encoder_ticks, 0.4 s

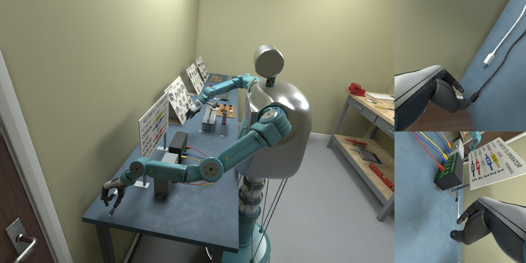R joints 41 83 -57 118 70 -29 -28, 452 -343 133, 40 -17 -90, 52 85 7, 10, tips 16 29 124, 15 65 125, 6 43 74. L joints 53 28 -33 49 20 -48 4, 665 413 47, 8 33 -94, -100 5 -6, 9, tips 15 -30 124, 15 -64 126, 6 -44 74. Torso joints 383. Base. Camera 287 1014 770, 7 -88 -48, -99 -12 8
2517,2992,1404,3387,2843,1724,1730,10,16,29,124,15,65,125,6,43,74,2649,2363,1667,2611,2273,1500,2093,9,15,-30,124,15,-64,126,6,-44,74,383,0,0,2048

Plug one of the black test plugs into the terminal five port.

2517,2992,1404,3387,2843,1724,1730,10,16,29,124,15,64,125,6,44,74,2651,2333,1663,2530,2262,1567,2089,9,15,-29,124,16,-65,126,6,-43,74,382,0,0,2048
